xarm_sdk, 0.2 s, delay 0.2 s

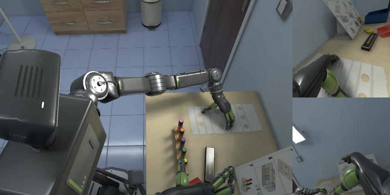R 415 19 434, 27 84 -46, 94 -13 30, 96, tips 15 -12 123, 21 106 124, 4 106 125, -13 107 122, -28 104 102. L 524 419 9, -15 -34 -93, -84 54 -6, 96, tips 20 23 117, 21 -117 117, 4 -119 118, -12 -120 114, -28 -113 96. Base. Camera 326 -175 967, -14 57 -81, 98 20 -3
right.set_servo_cartesian([414.6, 19.0, 434.5, 147.1, -56.4, 110.2])
right.set_gripper_position(850)
right.move_thumb(14.9, -12.0, 123.1)
right.move_index(21.1, 105.6, 124.2)
right.move_middle(3.9, 106.3, 125.3)
right.move_ring(-12.5, 106.7, 121.6)
right.move_little(-28.1, 104.3, 102.2)
left.set_servo_cartesian([524.1, 419.4, 9.3, -176.6, -21.4, -123.7])
left.set_gripper_position(850)
left.move_thumb(19.5, 23.2, 116.7)
left.move_index(20.8, -117.1, 117.4)
left.move_middle(4.3, -118.9, 118.0)
left.move_ring(-11.5, -120.1, 113.7)
left.move_little(-27.9, -113.3, 95.6)
base.move(0.0, 0.0, 0.0)

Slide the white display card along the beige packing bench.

right.set_servo_cartesian([415.7, 19.7, 434.2, 147.1, -56.3, 110.2])
left.set_servo_cartesian([491.3, 465.8, 2.4, -177.4, -21.6, -123.9])
left.move_thumb(9.8, 24.4, 115.7)
left.move_index(20.7, -117.3, 117.3)
left.move_middle(3.6, -118.0, 118.6)
left.move_ring(-15.9, -115.6, 115.7)
left.move_little(-27.8, -115.9, 93.3)
base.move(0.0, 0.1, 0.0)
